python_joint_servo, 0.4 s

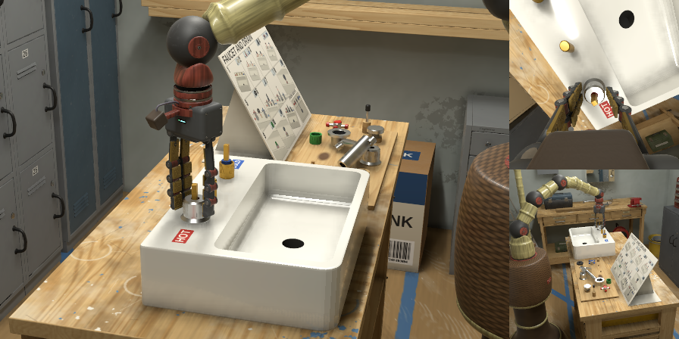R joints -58 40 17 58 0 65 150, 429 638 1012, 0 0 -100, -100 4 0, 51. Torso joints 246. Base. Camera -470 1630 1606, 57 -73 -37, -79 -62 2
arm.servo_j([-1.011, 0.697, 0.303, 1.014, 0.002, 1.126, 2.625])
arm.gripper.move(0.051)
torso.move(0.246)
base.move(0.000, 0.000, 0.000)

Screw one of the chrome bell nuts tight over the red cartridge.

arm.servo_j([-1.013, 0.701, 0.301, 1.010, 0.000, 1.133, 1.766])
